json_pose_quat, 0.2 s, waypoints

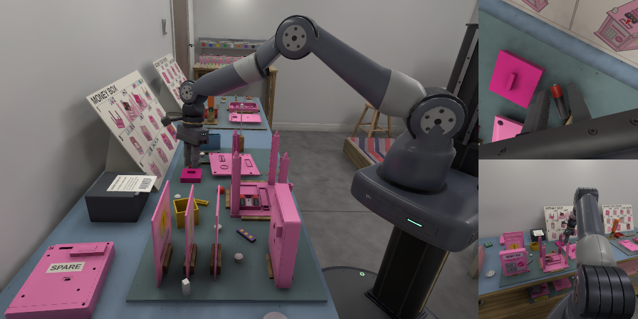R 475 -465 25, 14 14 -98, 21 -97 -11, 28. Base. Camera 797 305 443, -49 -75 -44, -84 53 4
{"arm": {"position": [0.475, -0.465, 0.025], "rotation": [0.064, -0.990, -0.100, -0.079], "gripper": 0.028}, "base": [0.000, 0.000, 0.000]}

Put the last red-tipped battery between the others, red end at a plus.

{"arm": {"rotation": [0.063, -0.990, -0.100, -0.080]}}
